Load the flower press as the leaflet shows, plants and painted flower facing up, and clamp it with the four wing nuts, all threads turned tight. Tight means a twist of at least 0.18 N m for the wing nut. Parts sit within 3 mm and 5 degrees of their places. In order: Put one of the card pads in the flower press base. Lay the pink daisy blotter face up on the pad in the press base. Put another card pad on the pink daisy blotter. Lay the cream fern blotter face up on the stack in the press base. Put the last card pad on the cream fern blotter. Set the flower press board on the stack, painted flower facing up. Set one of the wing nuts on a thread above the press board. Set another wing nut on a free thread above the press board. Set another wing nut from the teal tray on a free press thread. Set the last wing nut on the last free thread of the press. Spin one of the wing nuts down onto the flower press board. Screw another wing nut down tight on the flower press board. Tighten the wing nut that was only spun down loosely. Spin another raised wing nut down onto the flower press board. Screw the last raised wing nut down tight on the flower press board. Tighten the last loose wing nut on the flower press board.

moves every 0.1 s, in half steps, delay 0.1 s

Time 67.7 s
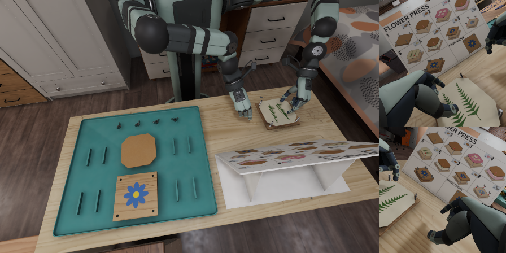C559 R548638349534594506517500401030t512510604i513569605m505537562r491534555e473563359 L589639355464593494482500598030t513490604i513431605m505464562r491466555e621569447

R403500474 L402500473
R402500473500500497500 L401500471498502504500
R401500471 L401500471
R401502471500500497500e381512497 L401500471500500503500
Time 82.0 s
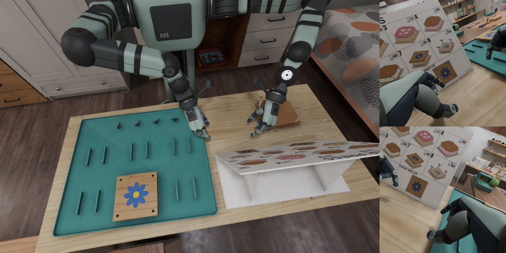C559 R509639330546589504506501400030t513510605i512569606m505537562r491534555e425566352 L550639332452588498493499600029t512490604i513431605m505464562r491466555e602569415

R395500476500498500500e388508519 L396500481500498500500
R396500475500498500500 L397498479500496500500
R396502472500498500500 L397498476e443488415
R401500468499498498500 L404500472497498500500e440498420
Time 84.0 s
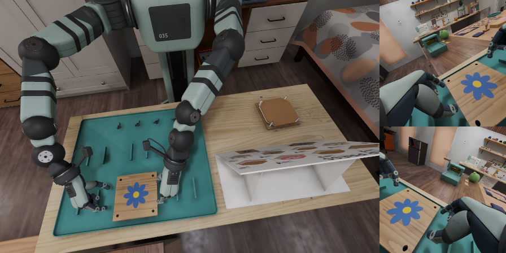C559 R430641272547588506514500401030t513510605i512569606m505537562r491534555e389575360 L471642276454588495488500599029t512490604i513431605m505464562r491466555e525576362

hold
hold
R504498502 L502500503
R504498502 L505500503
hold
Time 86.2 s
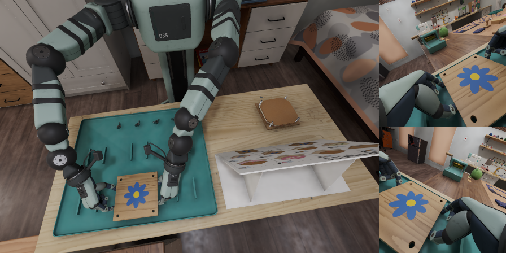C559 R433650273546588506512501401030t511510605i512569605m505537562r491534555e391579359 L470649277454589494486500599030t511490604i512431605m505464562r491466555e522582362

R504444505t502500500 L499444506t503501500
R504446505 L499446506
R505466503t503500500 L499466506t504500500
R505486503
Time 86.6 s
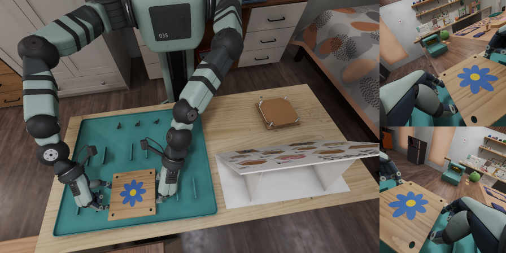C559 R433640273546588506512501401030t511510604i512569605m505537562r491534555e389573360 L470640277454589494486500599030t511490604i512432605m505464562r491466555e524574362

Ri501499500
Rt503500500 Lt504500500
Rt504499500 L498494504
R505496509 L496494508
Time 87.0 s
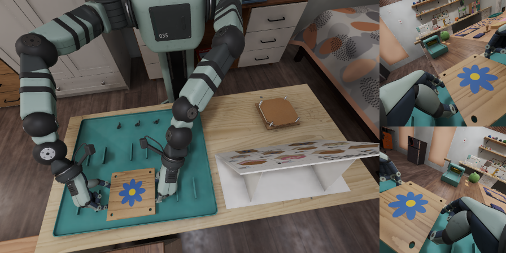C559 R433639273546588506512501401030t511510604i513569605m505537562r491534555e389572360 L470639277454589494486500599030t512490604i512432605m505464562r491466555e525574362

R502498532 L495496529e523498500
R499498557t504500500 L492496557i501500501e546486500
R497496577e443496540 L489494577t505500501e548474503
R497496589e437502550 L487494590
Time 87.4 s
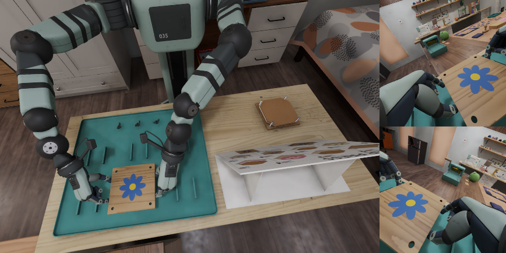C559 R432639279546589506512501401030t512510604i513568605m505537562r491534555e384571364 L470639282454589494486500599030t512490604i512431605m505464562r491466555e531571362

R496496592e441498554 L485496594t505500500
R497496589e448498554 L485496591t503500500
R498498581 L488496581t501500500
R501496566 L488496566t501499500i500500499m500500499
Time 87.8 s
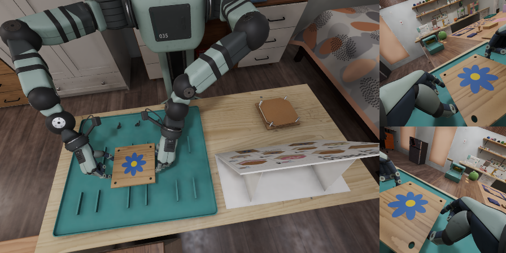C559 R430639298546589506512501401030t512509604i513568605m505537562r491534555e370571377 L468639302454589493486500599030t512490605i513431606m505464562r491466555e539566363

R502498542t504501501 L491498540r500500499
R505498516502500499500
Rt505501501 L498496504t502499500i501502500
Ri501501499
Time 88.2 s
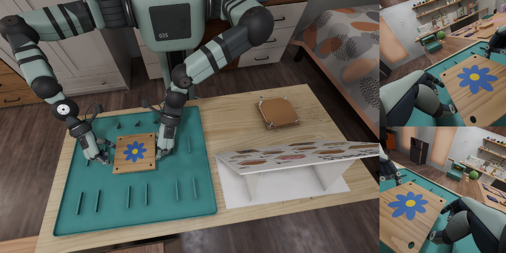C559 R429638307546589506512501401030t512509605i513568605m505537562r491534555e365571383 L467638310454589494486500599030t510489604i512431605m505464561r491466554e541564364

Rt505501500 B500500501
Ri500501500 B500500510
Rt505502500i500499500 B500499526
Ri500499500 B500499543
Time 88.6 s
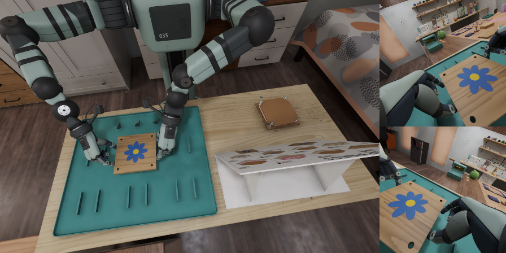C559 R430638307546588507512501401030t512510605i513568604m505537562r491534555e366571381 L467638310454589494486500599029t510489604i512431605m505464561r491466554e542564365

Ri500500501 B501499555
Lt503500500 B501499560
Rt505502499 B500499559
B500499552
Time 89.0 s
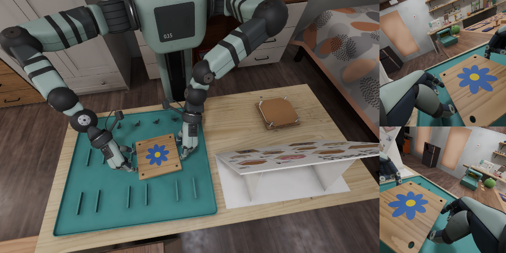C559 R453638300544588514529501404030t512510605i512569605m505537562r491534555e377571365 L490639310456589486470500595029t510489604i512431605m505464561r491466554e554564375

B500500537
B500500519
hold
Ri501500499
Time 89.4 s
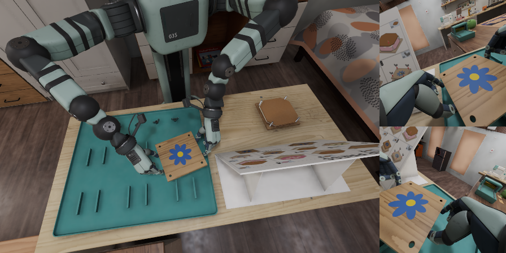C559 R471638299542589519540501408030t512510604i512569606m505537562r491534555e387571353 L506638313458589481459500591029t510489604i512431605m505464561r491466554e562564385

hold
Rt506501501
hold
Ri500499500
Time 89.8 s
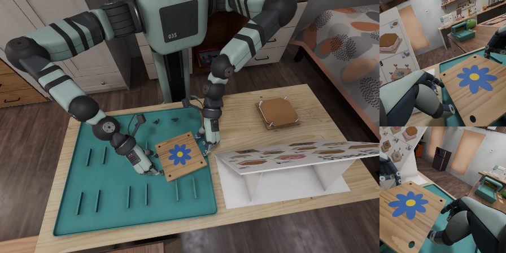C559 R470638299543588519539501408030t512510604i513569605m505537562r491534555e387571354 L505638313458589481459500591029t510489604i512431605m505464561r491466554e561564385

hold
hold
R513498526 L505496522498502501500
R523498548i500500501 L515496544
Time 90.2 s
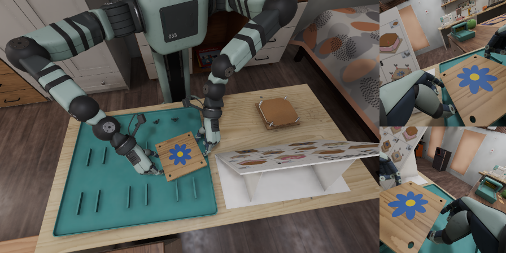C559 R470639299542588519540501408030t513509605i513568605m505537562r491534555e387571354 L505638313458589481459500591029t510489604i512431605m505464561r491466554e561564385

R536496568500502500500t505502500 L528496565498504501500
R547496582500504500500 L538496577
R560496580500504497500 L553496573498504501500
R574496571500504497500 L565498563500506500500
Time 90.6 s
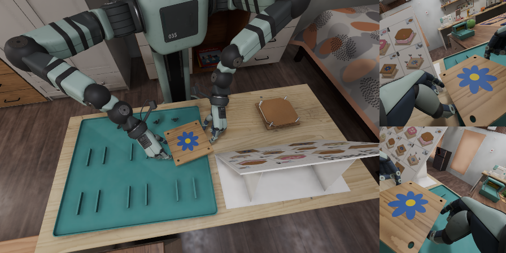C559 R478639314543589518538501407030t512510605i512568606m505537562r491534555e386571354 L513638327458589482461500592029t510489604i512431605m505464561r491466554e571561391

R586498557500506500500i501500500 L577498546501508502500e577506569
R593498544500506500500 L586498534500508503500e574512574
R598498537502506499500 L589498529498506501500e566512578
R598498537502506499500t506502500e609490457 L589496526500508500500e558514579
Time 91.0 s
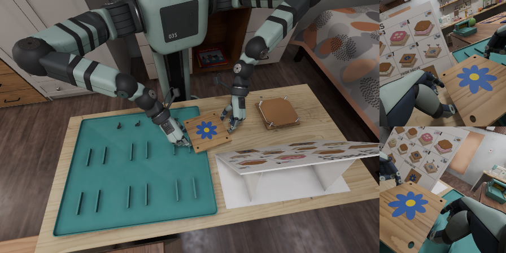C559 R496639324543588517534501406030t512510605i513568606m505537562r491534555e399568346 L532639336457589484465500594029t510489604i511431605m505464561r491466554e588561405

R598496537500506497500 L589496526500508500500
R598496537500508497500i501501500 L588496527498508501500
R598496537499508498500 L588496527498508501500
R598496537499506498500 L587496526498508501500
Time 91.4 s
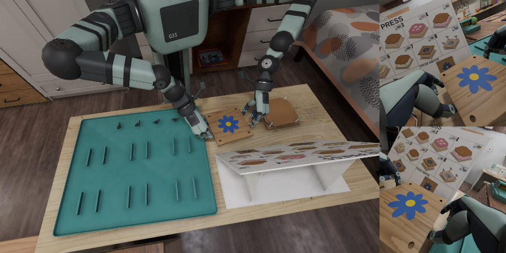C559 R516639331545588515530501404030t512510605i513568605m505537562r491534555e423565339 L553639342456589486469500595029t510489604i511431605m505464561r491466554e599564423

R597496536500506497500t506503500e619504506 L588496525500508500500
R597498536500508497500e614510515 L585496524500508500500
R597498536500508497500e613510523 L585496524498508501500
R597496536500506497500e606510531 L587496526498508501500
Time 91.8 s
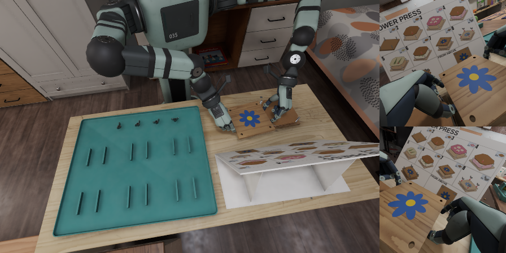C559 R537639338545588513525501403030t512510604i513569605m505537562r491534555e448564339 L574639347456589488474500597029t510489604i511431605m505464561r491466554e604566438

R597496536502506499500i500500499e602510539 L585496524500508500500
R596496534502508499500i500499500e597516546 L584498526500508500500
R594496535499508498500i500499500 L583498524500508500500
R588498535500506497500t507502500i500500501 L577498523500508500500
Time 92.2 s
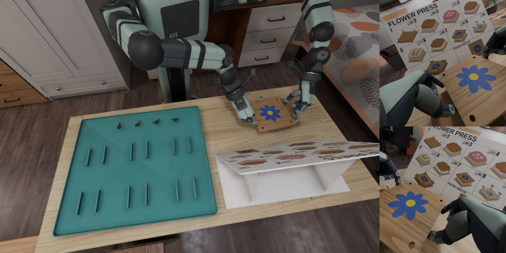C559 R557639345546588511521502402030t512510604i513569605m505537562r491534555e470567347 L594639352455589490478500598029t510488604i511430605m505464561r491466554e605568446

R572504527500504497500 L560504519
R548508518500504497500 L538510513500504500500
R524506511t508502500i501500500 L513506507
R508500504 L497500502
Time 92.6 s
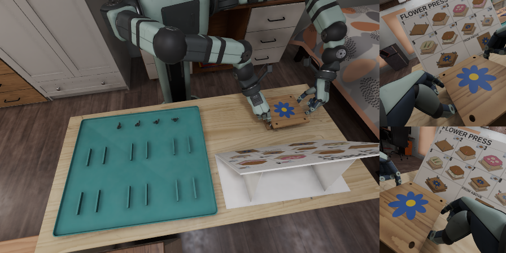C559 R570641349546588510518502402030t512510604i512569606m505537562r491534555e484570357 L607640355455589492481500598029t510489604i511430605m505464561r491466554e606569446

hold
hold
hold
hold
Rt508502500
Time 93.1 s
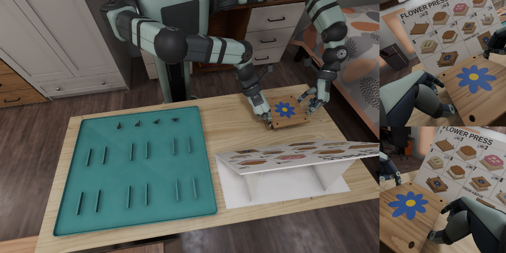C559 R571641350546588510518502402030t512510604i512569605m505537562r491534555e485570357 L608641356455589492481499598029t510489604i511430605m505464561r491466554e606569446

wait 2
R500500516499502498500 L487500516498502501500
R498504530 L484504528497502500500
R499504531499500498500 L485506530
R499504521 L486506521498502501500
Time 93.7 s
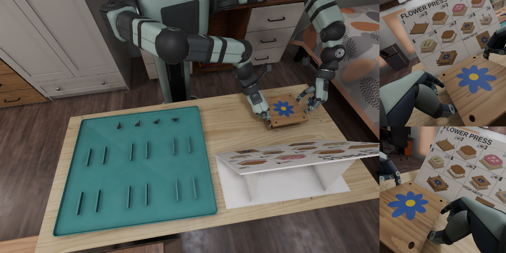C559 R570642352546588509518501402030t512510604i513569605m505537562r491534555e485571358 L608641358456589491481500598029t510488604i511430605m505464561r491466554e606570449

R500508510i501500499 L487508510
R501514504 L488512501
R501518502t509503500 L490520500
R501522502 L491524502
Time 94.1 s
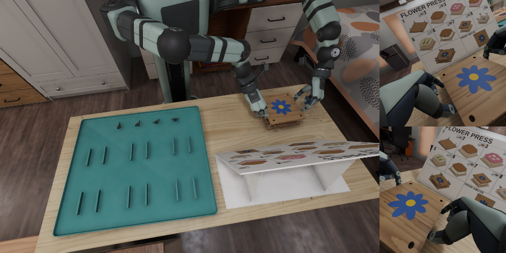C559 R570644355546588509518501402030t512510604i513568605m505537562r491534555e486572359 L607644361455589491481501598029t510488604i511430605m505464561r491466554e606571451

R501514502i501499500 L494514502
R498502501t508503500 L496504501
R494496499499502498500 L497498502
R492496499t506503500i499500501 L500498503
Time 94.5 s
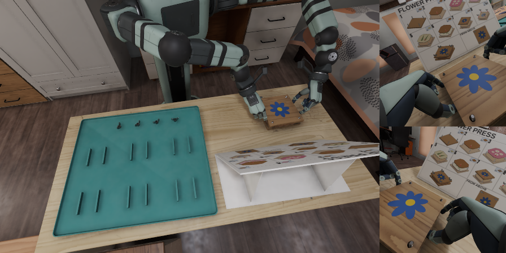C559 R569648355546588509518501402030t514510604i513568604m505537562r491534555e486574359 L608647361455589491481501598029t510489604i511430605m505464561r491466554e606572450

R492498499i499501501 L502498503
R490496497t503502500 L505494503
R492480499t502501500 L504478502
R493464501t498500500 L501462502t500501500i500499500m500500501r500500501
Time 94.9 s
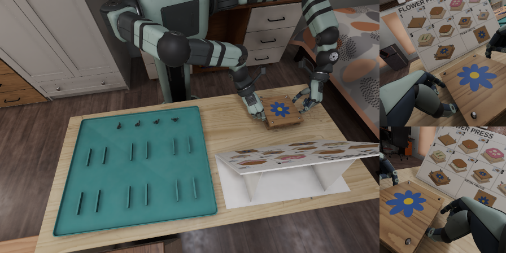C559 R568648355547588508518500402028t519512605i513569605m505537562r491534555e486574358 L609647362455589491482501598028t513489604i513432605m505464561r491466554e606572450

R494456502t494498500 L497456502
R497458502t494498500e493484498 L497458502
R497474500 L498474501e500498503
Rt498499500 Le501506502
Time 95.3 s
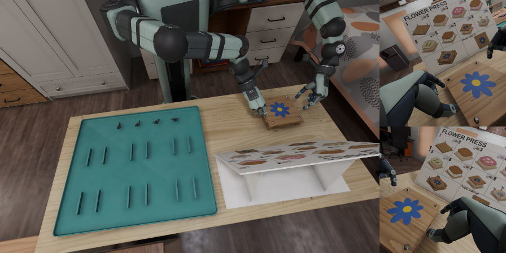C559 R567639355547588508518500402029t515511605i513569605m505537562r491534555e484569357 L609639362455589491482501598029t513489604i513432605m505464562r491466555e606569453

hold
hold
hold
hold
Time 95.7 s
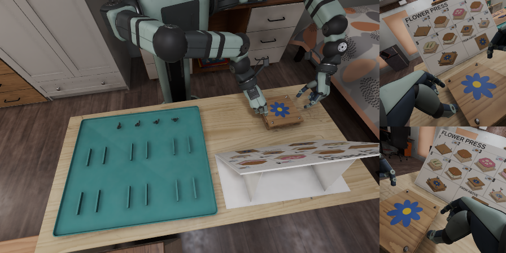C559 R567638355547588508517500402030t513510605i513569605m505537562r491534555e484569357 L609638362455589491482501598029t513490604i513432605m505464562r491466555e606570453

L496496501
R494498502 L494496499
L494496499
hold
hold
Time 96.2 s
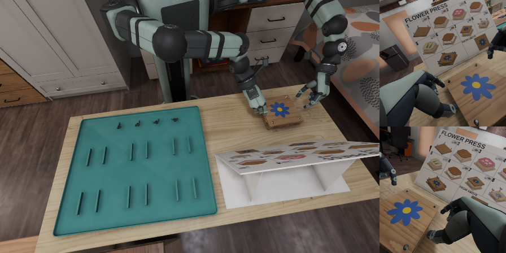C559 R567638355547588508517500402030t513510605i513569605m505537562r491534555e484569357 L609638361455589491482501598029t513490604i513432605m505464562r491466555e606570453

hold
R498486501t500503500i500497500 L497488502t500497500i500503500
R498476501t500506500i500494500 L497478502t500493500i500506500
R496480501t500509500i500491500 Lt500490500i500510500
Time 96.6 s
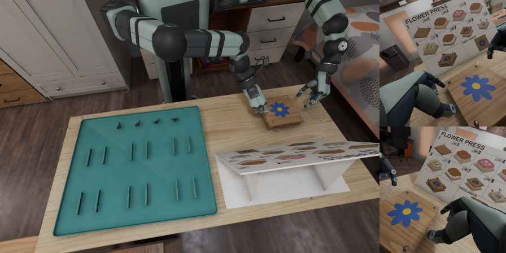C559 R567637355547588508517500402029t513511605i513568605m505537562r491534555e484568357 L609637361455589491482501598029t513489604i513432605m505464562r491466555e606570453

Rt500511500i500489500
Rt499504499i500496499 L497498500t500496500
Rt500499500i500499500 Lt500501500i500501500
Rt499500500i500498500 Lt500499500i500503500
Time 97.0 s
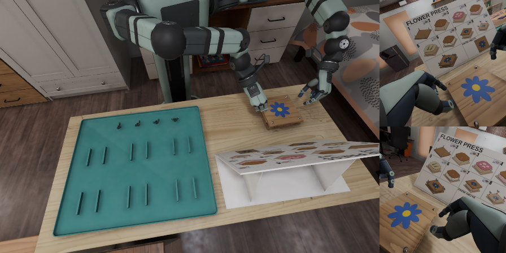C559 R567635355547588508517500402014t513520604i513558605m505537562r491534555e483567357 L609635361455589491482501598015t513480604i513441605m505464562r491466555e606569454

Rt500499500i500500501 Lt500500499i500501500
Rt500506499i500495499r500500499 Lt500495499i500505499
Rt500502500i500498500r501500500 Lt500498500i500502500 B493499500
Ri500497499 Lt500500501i500501500 B479496500
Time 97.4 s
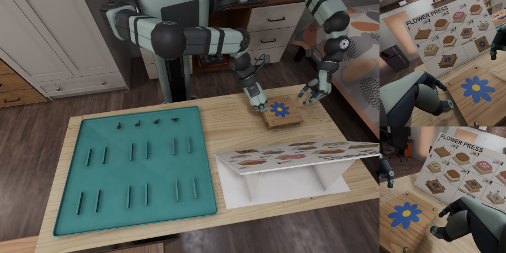C559 R567635355547588508517500402012t513521604i513556605m505537562r491534555e483567357 L609635361455589491482501598012t513479604i513444605m505464562r491466555e606569453

Rt500504499i500494499m500500499r500500499 L495494507t500497500i500504499m500500499r500500499 B467493500
Rt500501500i499500500m500500501r500500501 Lt500499500i499500500m500500501r500500501 B463492500
Rt500503500i500498500m500499500r499500500 Lt500498500i500501500 B470494500
Rt500499501i500503501m500500501r500500501 Lt501495499i501504499m500500499r500500499 B485497500
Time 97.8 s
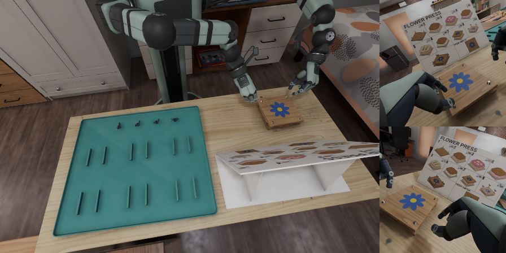C559 R558634368547588508518499402009t513524604i513553605m505537562r492534555e476566367 L600634374455589490482502598009t513477604i513446605m505464562r491466555e599569465

Lt500500501i500499500m500499500r501500500
Lt500501500
Lr500500501
hold
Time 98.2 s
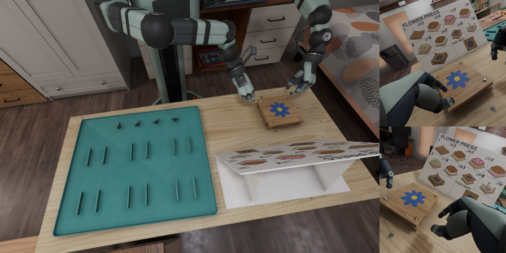C559 R558636367547588509517501402010t513523605i513555606m505537563r492534555e474567370 L600636374455589491482500598009t513476604i513445605m505463562r492466555e597569466

hold
hold
hold
hold
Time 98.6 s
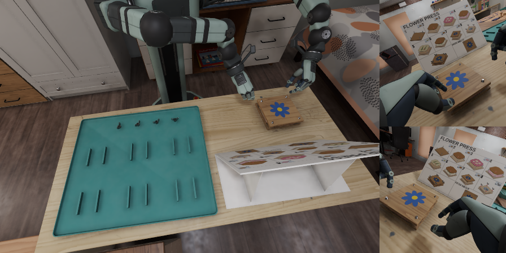C559 R558635368547588508517500402010t513523605i513555606m505537563r492534555e474567370 L599635375455589491482501598011t513477604i513445605m505463562r492466556e597569467

hold
R466498496497494502500 L468496498499502496500
R433498489495488507500 L436496490499504493500
R412498483496484508500 L414498484500506490500
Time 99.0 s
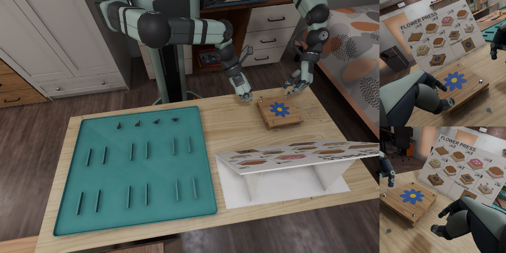C559 R553635367545589508521499402010t513523605i513555606m505537563r492534555e472566369 L595635374456590491483501599011t513477604i513445605m505463562r492466556e597569467

R403498480495482509500 L404498482501508489500
R400498480493482511500e414486456 L401498481501508489500
R400498480493482511500 L402498483501508489500
R400500482493480511500 L402498483500508490500
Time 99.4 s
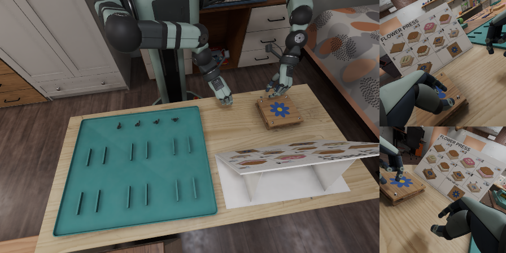C559 R532635363537592510534496406010t513523605i513555606m505537563r492534555e455562359 L575635370464593494489502599011t513477604i513445605m505463562r492466556e596567464

R400500482495480509500 L402498483499508488500
R398500481495482509500 L401500484500508487500e488482436
R400498480493482511500 L400500482501508489500
R400500480493480511500e378512497 L401500481500508490500
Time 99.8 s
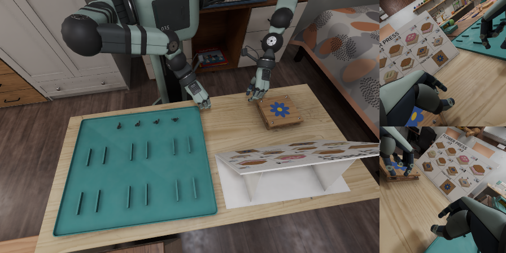C559 R509635359529595510547495412010t513523605i513555606m505537563r492534555e432559353 L554636366472596496495502600011t513477604i513445605m505463562r492466556e594562453

R398500481493480511500e370520506 L401498481500508490500
R398500481493482511500e368518520 L400498482501508489500
R398500481493482511500e375524532 L401498484500508487500
R398500481494480512500 L402500483500508487500
